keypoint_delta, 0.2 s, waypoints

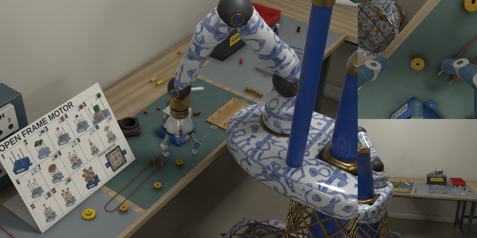R 3 1184 1358, 0 100 0, -91 0 41, 78, tips 0 -52 147, 39 22 147, -38 22 147. Base. Camera 1257, 0 61 79, 100 0 0

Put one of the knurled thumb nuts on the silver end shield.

R499507502482501506517500489t500508500i489494500m511494500 B500500500
